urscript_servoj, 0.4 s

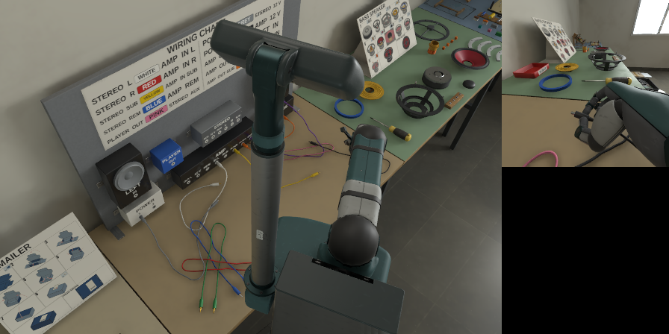R joints -5 87 58 -19 55, 807 108 45, 38 53 -75, 81 -58 0, 0, tips 18 35 106, 19 57 108, 7 45 63. Torso joints 803. Base. Camera -473 30 1326, 59 24 -77, 38 -93 0
servoj([-0.0955, 1.5266, 1.0159, -0.3255, 0.9657])
rq_move(254)
set_thumb([0.018, 0.035, 0.106])
set_index([0.019, 0.057, 0.108])
set_middle([0.007, 0.045, 0.063])
set_torso([0.803])
set_base([0.000, 0.000, 0.0000])

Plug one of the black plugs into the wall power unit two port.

servoj([-0.0961, 1.5091, 1.0470, -0.3576, 0.9792])
rq_move(255)
set_thumb([0.018, 0.040, 0.104])
set_index([0.019, 0.051, 0.105])
set_base([0.000, 0.000, -0.0002])
